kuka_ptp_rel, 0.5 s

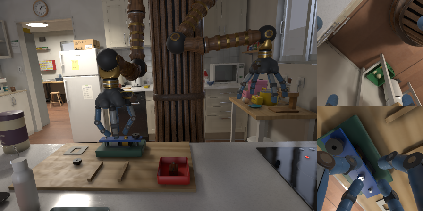R joints 4 5 2 98 0 -103 72, 568 -295 965, -1 1 -100, 20 -98 -1, 44, tips 0 -32 178, 31 0 179, 0 32 179, -32 0 178. L joints -64 47 130 132 -35 -96 9, 339 381 1044, 0 0 -100, 0 -100 0, 195, tips 0 110 179, 110 0 179, 0 -110 179, -110 0 179. Torso joints 665. Camera 1289 -91 1231, -97 -4 -22, -3 100 -5

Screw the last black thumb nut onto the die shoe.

R: PTP_REL {A1 7.54, A2 6.12, A3 0.52, A4 -7.69, A5 -0.71, A6 1.46, A7 -50.84}
R: GRIP(43.7)
